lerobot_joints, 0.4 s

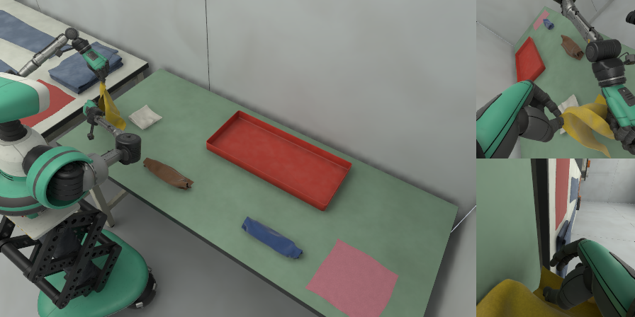R joints 74 -3 -96 74 25 -26 -10, 502 280 62, 75 23 -62, -26 97 5, 36, tips 15 21 124, 24 72 125, 6 72 125, -10 40 66, -21 39 59. L joints 76 49 -46 80 103 -93 -64, 542 239 251, 12 -1 -99, 2 100 0, 0, tips 16 -41 122, 17 -55 124, 7 -45 63, -10 -43 56, -22 -42 51. Torso joints 253. Base. Camera -218 -1026 1274, 55 36 -76, 58 -82 3
{"right_j1.pos": 74.3, "right_j2.pos": -3.1, "right_j3.pos": -96.2, "right_j4.pos": 74.1, "right_j5.pos": 24.5, "right_j6.pos": -25.7, "right_j7.pos": -10.1, "right_grip.pos": 38, "right_thumb_x.pos": 15.0, "right_thumb_y.pos": 21.2, "right_thumb_z.pos": 124.2, "right_index_x.pos": 23.6, "right_index_y.pos": 72.0, "right_index_z.pos": 125.4, "right_middle_x.pos": 6.0, "right_middle_y.pos": 72.4, "right_middle_z.pos": 125.2, "right_ring_x.pos": -9.7, "right_ring_y.pos": 40.1, "right_ring_z.pos": 66.1, "right_little_x.pos": -21.5, "right_little_y.pos": 38.9, "right_little_z.pos": 59.5, "left_j1.pos": 75.9, "left_j2.pos": 49.3, "left_j3.pos": -45.7, "left_j4.pos": 80.4, "left_j5.pos": 102.6, "left_j6.pos": -93.1, "left_j7.pos": -63.7, "left_grip.pos": 0, "left_thumb_x.pos": 16.1, "left_thumb_y.pos": -41.2, "left_thumb_z.pos": 122.5, "left_index_x.pos": 16.9, "left_index_y.pos": -54.8, "left_index_z.pos": 124.1, "left_middle_x.pos": 6.9, "left_middle_y.pos": -44.9, "left_middle_z.pos": 63.1, "left_ring_x.pos": -10.1, "left_ring_y.pos": -42.6, "left_ring_z.pos": 55.8, "left_little_x.pos": -22.0, "left_little_y.pos": -41.9, "left_little_z.pos": 50.9, "t1.pos": 253.0, "forward.pos": 0.0, "left.pos": 0.0, "turn_left.pos": 0.0}

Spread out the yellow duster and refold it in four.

{"right_j1.pos": 72.9, "right_j2.pos": -3.8, "right_j3.pos": -94.9, "right_j4.pos": 71.8, "right_j5.pos": 25.6, "right_j6.pos": -24.8, "right_j7.pos": -13.3, "right_grip.pos": 37, "right_thumb_x.pos": 15.2, "right_thumb_y.pos": 21.0, "right_thumb_z.pos": 124.1, "right_index_x.pos": 23.6, "right_index_y.pos": 72.1, "right_index_z.pos": 125.4, "right_middle_x.pos": 6.0, "right_middle_y.pos": 72.4, "right_middle_z.pos": 125.0, "right_ring_x.pos": -9.8, "right_ring_y.pos": 39.5, "right_ring_z.pos": 66.1, "right_little_x.pos": -21.3, "right_little_y.pos": 39.0, "right_little_z.pos": 59.8, "left_j1.pos": 76.0, "left_j2.pos": 49.3, "left_j3.pos": -45.7, "left_j4.pos": 80.3, "left_j5.pos": 102.6, "left_j6.pos": -93.1, "left_j7.pos": -63.7, "left_grip.pos": 0, "left_thumb_x.pos": 20.1, "left_thumb_y.pos": -72.8, "left_thumb_z.pos": 105.1, "left_index_x.pos": 22.8, "left_index_y.pos": -22.7, "left_index_z.pos": 104.9, "left_middle_x.pos": 6.8, "left_middle_y.pos": -45.0, "left_middle_z.pos": 63.1, "left_ring_x.pos": -10.2, "left_ring_y.pos": -42.9, "left_ring_z.pos": 55.5, "left_little_x.pos": -21.6, "left_little_y.pos": -41.9, "left_little_z.pos": 50.9, "t1.pos": 252.9, "forward.pos": 0.0, "left.pos": 0.0, "turn_left.pos": 0.0}
